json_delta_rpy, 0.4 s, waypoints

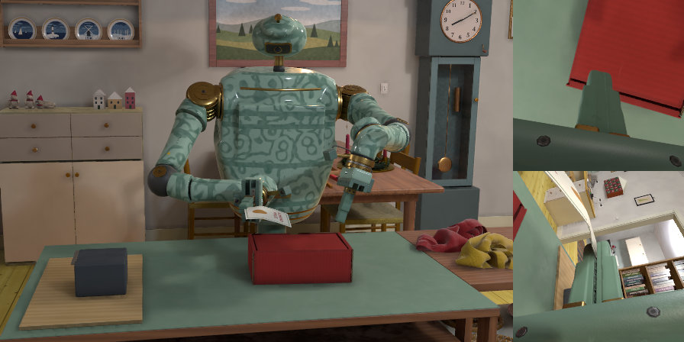R 561 -166 165, 93 -36 0, -1 -1 100, 0. L 626 62 152, 14 -35 -93, -99 2 -15, 0. Base. Camera 2117 -384 545, -97 16 -18, 16 99 1

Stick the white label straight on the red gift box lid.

{"right": {"position": {"x": -9.6, "y": 78.3, "z": -7.3}, "rotation": {"roll": 0.0, "pitch": -0.1, "yaw": -0.6}, "grip": 0.05}, "left": {"position": {"x": 0.0, "y": -0.7, "z": 0.7}, "rotation": {"roll": 0.0, "pitch": 0.1, "yaw": 0.0}}, "base": {"forward": 0.0, "left": 0.1, "turn_left": 0.0}}
